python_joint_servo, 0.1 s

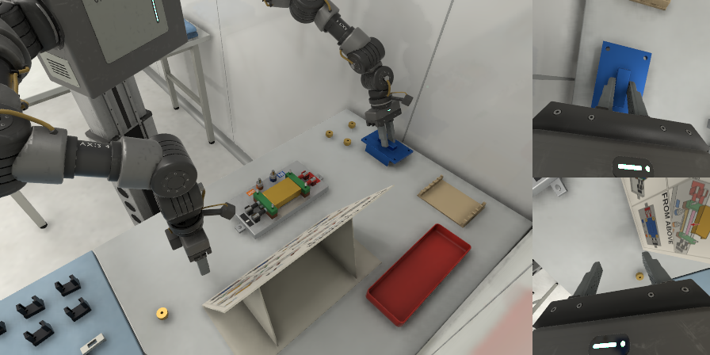R joints 93 37 -118 97 -64 -1 -91, 520 -300 122, 0 0 -100, 87 -49 0, 71. L joints 78 27 -124 41 -24 17 -78, 745 372 55, 44 -18 -88, -37 -93 0, 22. Torso joints 883. Base. Camera 873 -543 797, -38 57 -73, 85 53 -2
right.servo_j([1.629, 0.641, -2.065, 1.697, -1.110, -0.011, -1.584])
right.gripper.move(0.071)
left.servo_j([1.363, 0.473, -2.169, 0.719, -0.425, 0.296, -1.361])
left.gripper.move(0.022)
torso.move(0.883)
base.move(0.000, 0.000, 0.000)

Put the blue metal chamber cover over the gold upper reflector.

right.servo_j([1.630, 0.643, -2.065, 1.700, -1.110, -0.012, -1.583])
left.servo_j([1.385, 0.489, -2.167, 0.763, -0.437, 0.279, -1.361])
left.gripper.move(0.000)
